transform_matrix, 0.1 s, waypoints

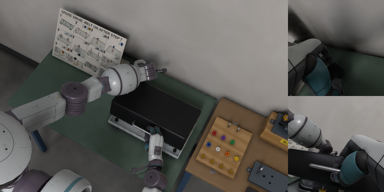R 547 -241 965, 59 57 -58, 70 0 71, 0, tips 21 43 154, 24 73 155, 9 54 93. L 894 -18 812, 0 0 -100, -63 -78 0, 22, tips 24 -29 133, 25 -88 135, 9 -54 82. Base. Camera -102 -485 2537, 45 20 -87, 48 -88 5
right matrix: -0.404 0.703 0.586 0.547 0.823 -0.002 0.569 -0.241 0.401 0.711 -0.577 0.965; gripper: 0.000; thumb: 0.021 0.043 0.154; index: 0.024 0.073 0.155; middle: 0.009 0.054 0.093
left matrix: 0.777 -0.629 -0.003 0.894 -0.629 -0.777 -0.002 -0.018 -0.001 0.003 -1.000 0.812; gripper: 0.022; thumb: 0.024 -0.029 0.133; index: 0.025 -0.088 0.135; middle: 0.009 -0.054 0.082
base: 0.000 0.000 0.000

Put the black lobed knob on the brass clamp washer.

right matrix: -0.402 0.705 0.584 0.549 0.824 0.001 0.566 -0.241 0.398 0.709 -0.582 0.967; thumb: 0.022 0.046 0.153
left matrix: 0.774 -0.633 -0.002 0.895 -0.633 -0.774 -0.003 -0.018 0.000 0.003 -1.000 0.813; gripper: 0.007; thumb: 0.025 -0.039 0.130; index: 0.027 -0.077 0.132; middle: 0.009 -0.054 0.080
